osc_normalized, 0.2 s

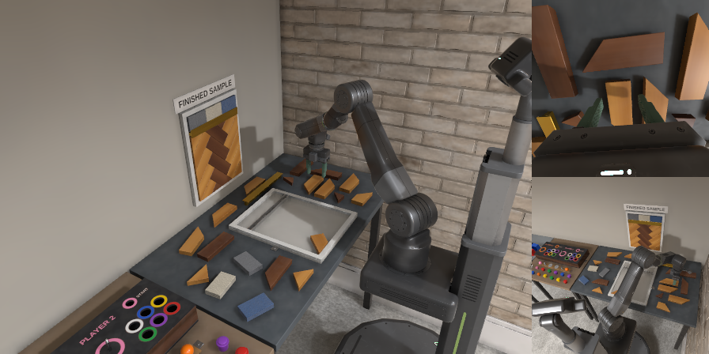R 556 -334 50, 0 0 -100, -100 0 0, 64. Base. Camera -152 1126 946, 49 -72 -49, -84 -54 -5

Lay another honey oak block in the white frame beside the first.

[0.006, -0.014, -0.017, 0.000, 0.000, 0.000, -0.16, 0.000, 0.000, 0.000]
